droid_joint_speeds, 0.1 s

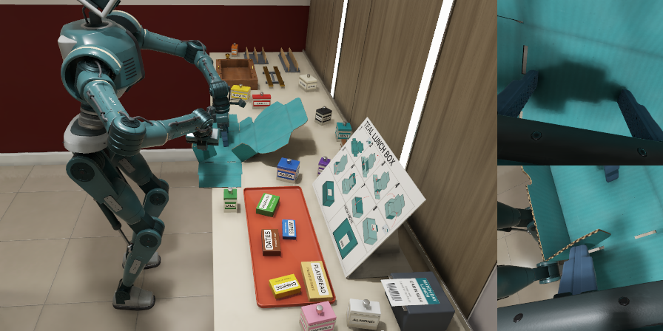R joints 71 65 -93 117 99 -50 -40, 375 -158 896, 1 57 -82, 99 -11 -7, 0. L joints 71 17 -93 89 65 -79 74, 457 19 836, 12 0 -99, -3 -100 0, 100. Torso joints 418. Base. Camera 424 -1437 1678, 7 83 -56, 100 -7 2

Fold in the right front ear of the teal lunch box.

[0.19, -0.31, -0.30, 0.23, -0.50, 0.12, 0.75, 1.00, 0.00, 0.00, 0.00, 0.00, 0.00, 0.00, 0.00, 0.10, -0.001, 0.000, 0.000, 0.00]
